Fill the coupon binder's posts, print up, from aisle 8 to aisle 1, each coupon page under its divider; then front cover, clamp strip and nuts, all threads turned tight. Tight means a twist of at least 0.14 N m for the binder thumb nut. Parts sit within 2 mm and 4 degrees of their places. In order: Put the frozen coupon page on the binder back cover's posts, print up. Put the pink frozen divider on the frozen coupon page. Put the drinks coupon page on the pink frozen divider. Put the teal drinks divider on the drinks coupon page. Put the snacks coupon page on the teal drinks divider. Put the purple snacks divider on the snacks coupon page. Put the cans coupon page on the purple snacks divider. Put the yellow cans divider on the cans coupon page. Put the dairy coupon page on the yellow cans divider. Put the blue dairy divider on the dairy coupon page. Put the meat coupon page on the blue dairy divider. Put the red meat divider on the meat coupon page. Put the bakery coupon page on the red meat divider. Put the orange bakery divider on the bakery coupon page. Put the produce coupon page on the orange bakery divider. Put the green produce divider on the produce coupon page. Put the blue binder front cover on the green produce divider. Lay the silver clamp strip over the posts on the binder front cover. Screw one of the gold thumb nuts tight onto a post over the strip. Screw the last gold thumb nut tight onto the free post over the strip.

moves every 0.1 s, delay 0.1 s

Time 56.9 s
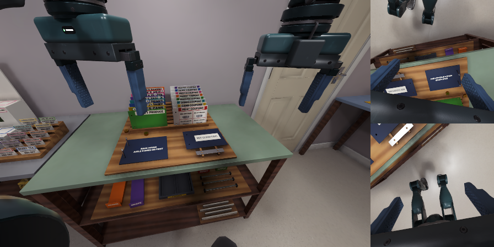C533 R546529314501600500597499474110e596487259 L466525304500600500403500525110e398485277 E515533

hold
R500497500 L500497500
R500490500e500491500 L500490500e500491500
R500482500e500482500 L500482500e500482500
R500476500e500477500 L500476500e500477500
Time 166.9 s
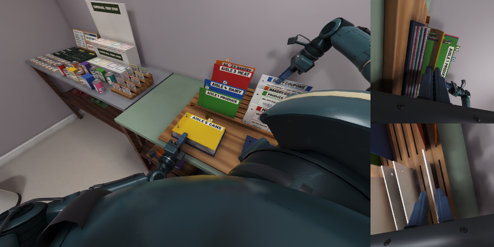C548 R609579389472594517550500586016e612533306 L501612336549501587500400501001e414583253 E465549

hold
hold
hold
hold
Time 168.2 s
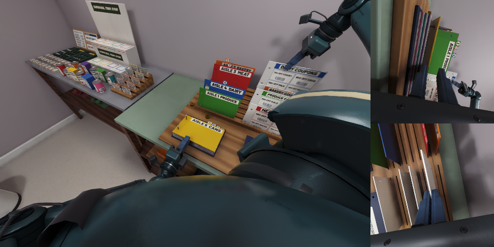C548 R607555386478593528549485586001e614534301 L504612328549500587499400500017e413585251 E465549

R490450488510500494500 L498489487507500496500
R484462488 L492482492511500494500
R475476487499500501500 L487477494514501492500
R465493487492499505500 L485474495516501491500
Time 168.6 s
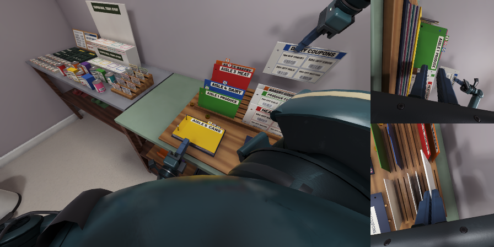C548 R600539380483592536549476584001e614534300 L501605324548483586491401486017e411587247 E465549

R458504486487499508500 L484473495517501491500e495497501
R454510486484500510500 L484473496517500491500e497496503
R454510485483500510500 L485475496516500491500
R454509485483500510500 L489481496512500493500
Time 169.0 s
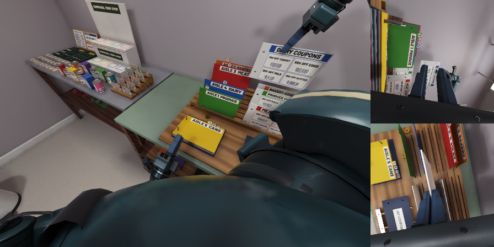C548 R582541374471594516550501587001e612533305 L494594322545457578478410463017e409585247 E465549

R455509485483500510500 L493488497507500496500
R455510485483500510500 L496494499504500498500
R455511485484500510500
R454515484484500510500
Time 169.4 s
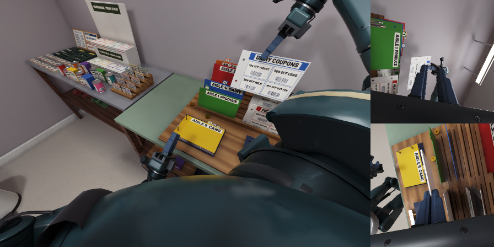C548 R562546368457590494548529583001e610533309 L492591321543450575474414457017e409585247 E465549

R455519483484500510500
R454523482484500510500
R453525482484500509500
R453526481484500509500
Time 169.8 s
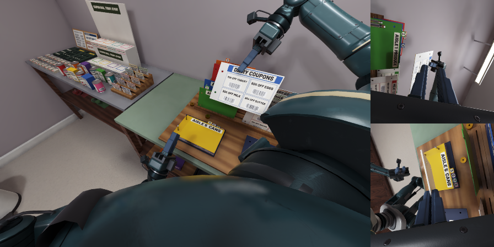C548 R543555360446580474543554573001e608533311 L492591321543450575475414457017e409585247 E465549

R454525482485500510500
R454525482485500510500
R454525483485500509500
R454525483485500509500 L501499501
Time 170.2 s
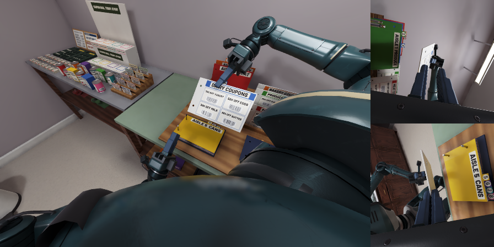C548 R523566352436563457534574558001e605534316 L492591321543450575475413457017e409585247 E465549

R457523485485500509500 L502498503
R467518488489500507500 L504495508
R477513492492500505500 L506493511
R489506496 L506493510
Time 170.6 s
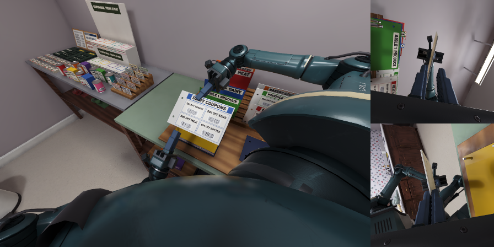C548 R508574347430548447526586544001e600537323 L494589324543450575474414457017e411585249 E465549

L504495508
R500500500 L502497504
hold
hold
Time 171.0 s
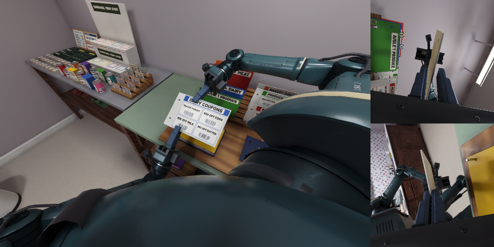C548 R507575346430547447525586543001e599538323 L495587326543450575475414457017e412584250 E465549

hold
L500500500500500500482
hold
hold
hold
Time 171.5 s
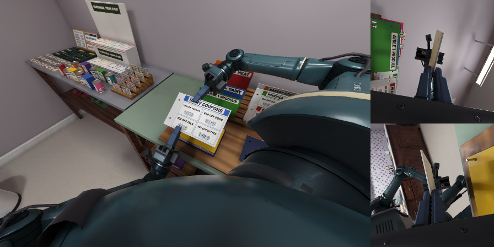C548 R507575346430547447525586544001e599538323 L495587326543450575475414457002e412585250 E465549

hold
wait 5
R500500500499500500514
hold
L500500500500500500500
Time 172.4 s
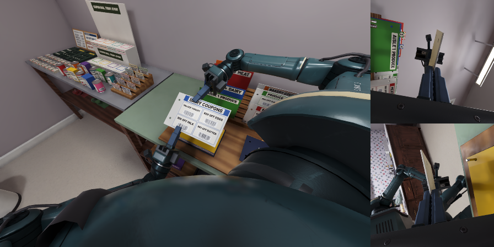C548 R507575346430547446525587543006e599538323 L495587326543450575475413457001e412585250 E465549

hold
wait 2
R501499501
R502497504
R506492512
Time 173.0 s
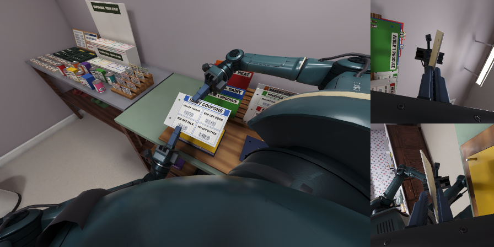C548 R508574346430547446525587543015e599538323 L495587326543450575474413457001e412585250 E465549

R512485522
R515482527502500499500
R513486526504499497500
R506497519507497494500e490496510 L501504502498500501500e500500500
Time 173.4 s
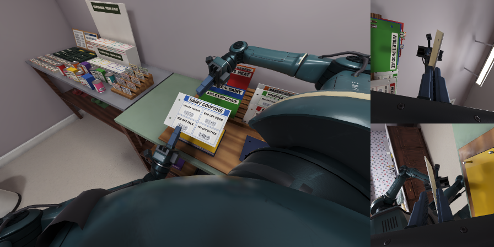C548 R513568356430549447526586544015e597538326 L495587326543450575475413457001e412585250 E465549

R498510511510496490500 L504510505495500503500e501498503
R493517504512495488500 L508516509491500505500e502498504
R492521501512495487500 L511522513487500507500e503499504
R491522501513495487500 L512525514485500508500e504500503
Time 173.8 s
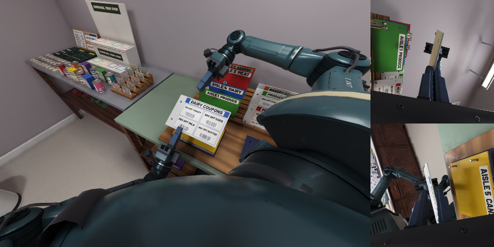C548 R511574360444568452536572560015e593537330 L498594330546463580481407468001e413584252 E465549

R488521500514496487500 L513526513484500509500e505500503
R485520500514497487500 L515522508484500509500e505501502
R484520500514498488500 L517516502484499509500e504501502
R484520500514499488500 L517510497486499507500
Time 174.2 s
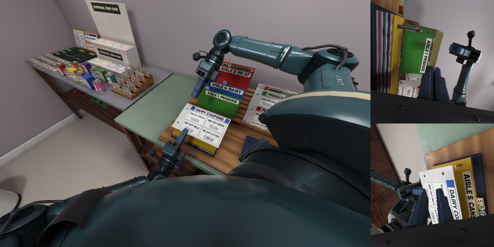C548 R506582360459583463543553573015e588536333 L503602333549485586492401487001e415584253 E465549

R484520499514499487500 L513506496490500505500
R484519499514498487500 L508503497494500503500
R484518500514498488500
R486515500512499490500
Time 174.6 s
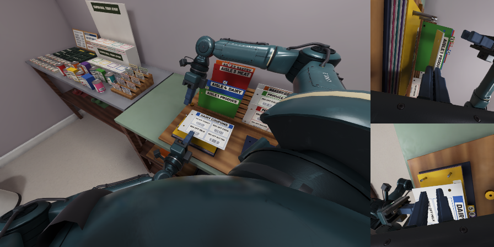C548 R500590360476595481548529583015e580537338 L508605332549500587499400501001e416583254 E465549

R489511500509499493500
R494507500506499496500
hold
hold
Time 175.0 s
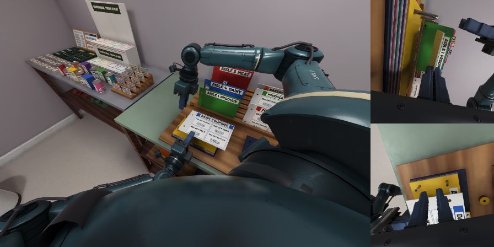C548 R496594360485599493549514586015e576537340 L508605332549500587499400501001e416583254 E465549

hold
R508495504 L496500502
R518489508502501501500 L492500504
R530482514504501502500 L487500507
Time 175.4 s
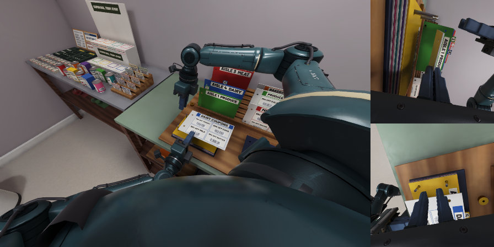C548 R498593361485599493549514586015e579536339 L507605332549500587499400501001e415583254 E465549

R539477517505500503500 L485501509500501500500
R544473520505500503500 L486503508
R546473521505500503500 L490504506
R546477521505501503500 L495506502
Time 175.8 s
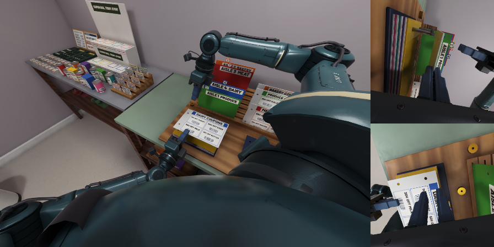C548 R517581370480598501549509587015e592534330 L501606336550500587499400501001e412582253 E465549

R547483521505501504500 L499507500
R549491522506500504500 L500507499
R550498523506500503500 L501506500
R551502524506501503500 L501505500500501500500
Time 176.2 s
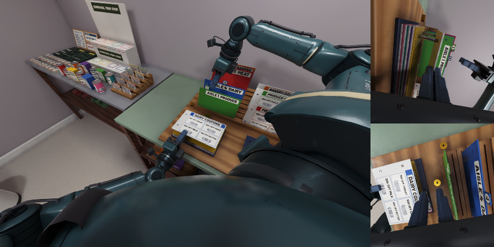C548 R535576378475596508549505587015e603534319 L501608336550500587499400501001e412583252 E465549

R549502523506501503500 L501503501
R539501518505501502500 L500502501500499500500
R527501512503500501500 L499501501500498500500
R514501506502500501500
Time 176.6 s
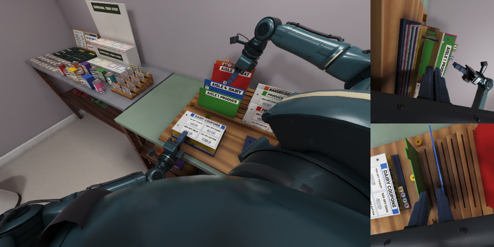C548 R553577386472595515550501586015e608534313 L501610336549500587499400501001e413584252 E465549

L499500499500500500500
L499501498500501500500
L500501499
L501501500
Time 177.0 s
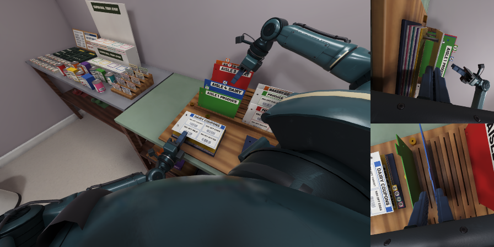C548 R556577387471594517550500587015e608534312 L501610336550500587500400501001e413583252 E465549

L501500501
hold
L500500500
hold
